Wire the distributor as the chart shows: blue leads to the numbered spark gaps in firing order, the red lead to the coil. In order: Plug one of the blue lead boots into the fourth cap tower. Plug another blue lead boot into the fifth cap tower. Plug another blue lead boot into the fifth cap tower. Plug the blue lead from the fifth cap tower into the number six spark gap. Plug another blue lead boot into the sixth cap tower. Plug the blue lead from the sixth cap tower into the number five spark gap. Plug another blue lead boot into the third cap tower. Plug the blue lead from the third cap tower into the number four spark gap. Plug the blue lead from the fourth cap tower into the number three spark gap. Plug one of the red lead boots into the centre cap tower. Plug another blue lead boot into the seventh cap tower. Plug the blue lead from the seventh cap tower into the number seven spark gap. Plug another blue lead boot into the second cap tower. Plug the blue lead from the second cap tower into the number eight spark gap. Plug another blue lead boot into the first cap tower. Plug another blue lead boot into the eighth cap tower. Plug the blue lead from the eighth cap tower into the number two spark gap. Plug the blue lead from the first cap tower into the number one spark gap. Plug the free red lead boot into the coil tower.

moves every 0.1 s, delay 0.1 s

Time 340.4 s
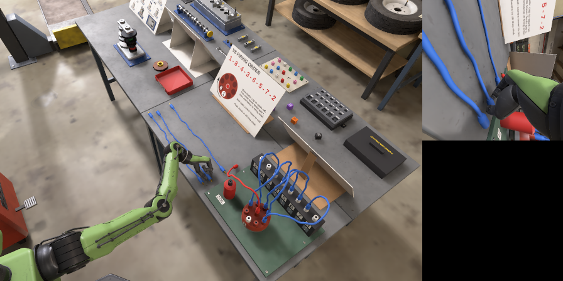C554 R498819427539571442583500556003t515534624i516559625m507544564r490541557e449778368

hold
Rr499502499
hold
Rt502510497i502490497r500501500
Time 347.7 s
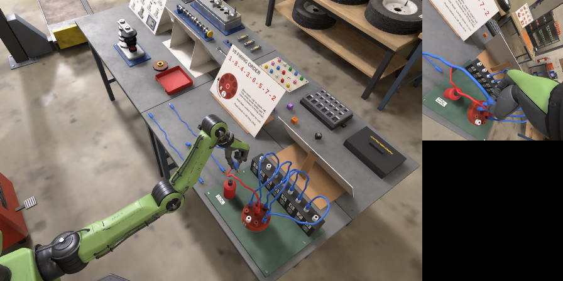C554 R526742391497592461582525552002t515535623i516559625m507545563r489544555e467734356

R528495441515504507500
R527499441518503505500t505531485i506468483
R524506445522501504500t505529486i506470484
R519513451524499504500t504526489i505473487
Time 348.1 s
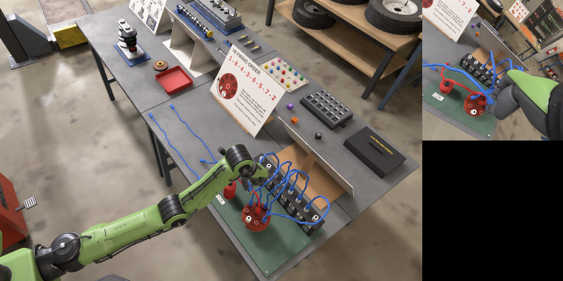C554 R536741371487597480582522553003t515534623i516559625m507545563r489544555e472734345

R511516467521497503500t505530486i506470484
R503513483515495501500t506533483i507467481
R499507495508495500500t506537480i508464478
R498502500503498500500t505535482i507465480
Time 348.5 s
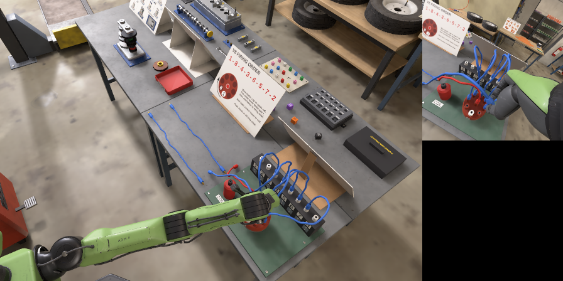C554 R542747357483598508579508561003t516534623i516559625m507545563r489544555e475741337

Rt504528488i506472486m500501499
Rt503520492i504479491m500501498r500501499
Rt502516494i503483493m500500499r500500499
R500500500
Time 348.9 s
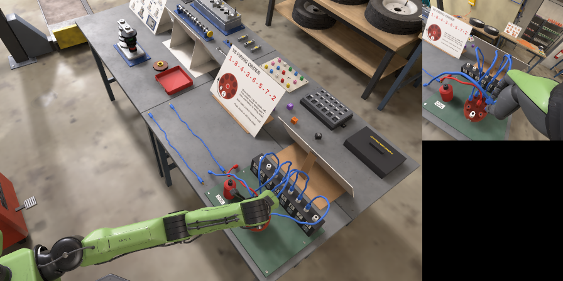C554 R541747357483598511578507562004t516534624i517559625m507546562r489544555e475742338

Rm500500501r500499501 B503500498
B512500494
B524500487
B536499481
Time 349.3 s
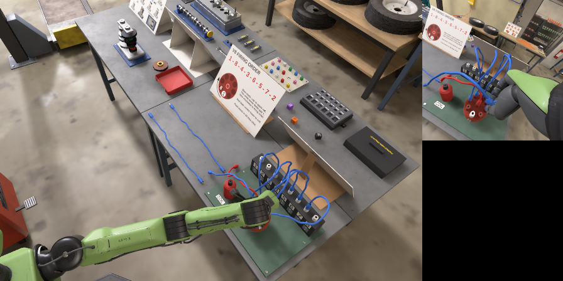C554 R541747357483598511578507562004t516533623i516559625m507545562r489543555e474742338

B546499475
R499500500 B555499471
B561498467
B566498463
